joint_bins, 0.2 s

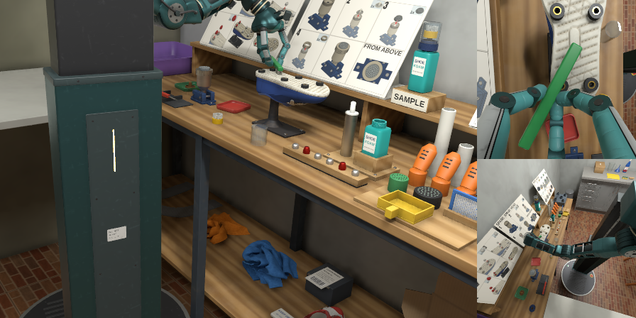R joints 80 42 70 -38 -77 -158, 64 -565 181, -35 2 -93, 36 93 -12, 8, tips 0 -23 155, 6 4 148, -5 3 149. Torso joints 741. Base. Camera -1240 322 504, 79 -48 -38, -50 -87 6

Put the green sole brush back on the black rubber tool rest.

125 121 142 127 121 126 0 128 128 128 128 128 128 128 128 128 128 128 128 128
